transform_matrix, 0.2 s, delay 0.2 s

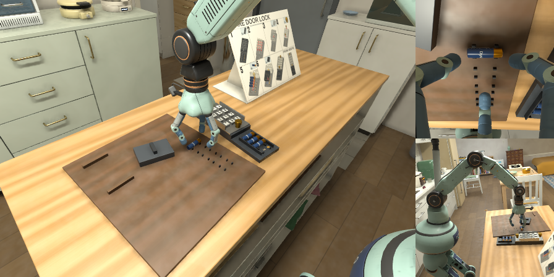R 513 -1 51, -7 -1 -100, -44 -90 3, 67, tips 0 -42 146, 36 21 146, -36 21 147. Base. Camera 144 361 467, 52 -57 -63, -71 -70 4
matrix: 0.893 -0.445 -0.066 0.513 -0.446 -0.895 -0.005 -0.001 -0.057 0.034 -0.998 0.051; gripper: 0.067; thumb: 0.000 -0.042 0.146; index: 0.036 0.021 0.146; middle: -0.036 0.021 0.147
base: 0.000 0.000 0.000

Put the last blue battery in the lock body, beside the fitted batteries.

matrix: 0.893 -0.445 -0.068 0.512 -0.446 -0.895 -0.006 -0.001 -0.058 0.036 -0.998 0.045; thumb: 0.000 -0.041 0.147; index: 0.036 0.021 0.147; middle: -0.036 0.020 0.146
